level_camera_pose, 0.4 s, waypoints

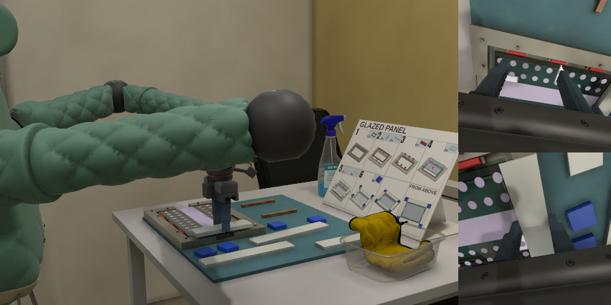R -32 424 1298, 0 100 0, 45 0 -89, 39. L -35 382 1504, 0 100 0, 43 0 -90, 70. Camera 476, -1 18 98, 100 3 0
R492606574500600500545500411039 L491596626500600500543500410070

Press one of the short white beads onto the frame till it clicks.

R492608574500600500545500411031
